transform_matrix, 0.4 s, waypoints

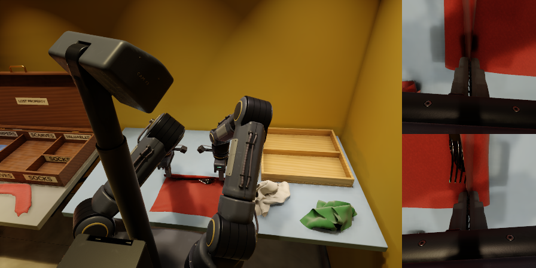R 487 -129 821, 0 0 -100, 100 -1 0, 2. L 486 117 820, 0 0 -100, -100 1 0, 2. Base. Camera -358 -233 1634, 81 17 -56, 16 -98 -7
right matrix: 0.009 1.000 -0.003 0.487 1.000 -0.009 0.002 -0.129 0.002 -0.003 -1.000 0.821; gripper: 0.002
left matrix: -0.011 -1.000 0.001 0.486 -1.000 0.011 0.001 0.117 -0.001 -0.001 -1.000 0.820; gripper: 0.002
base: 0.000 0.000 0.000

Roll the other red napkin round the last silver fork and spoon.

right matrix: 0.010 1.000 -0.003 0.484 1.000 -0.010 0.000 -0.129 0.000 -0.003 -1.000 0.820; gripper: 0.000
left matrix: -0.011 -1.000 0.002 0.482 -1.000 0.011 0.001 0.116 -0.001 -0.002 -1.000 0.816; gripper: 0.000
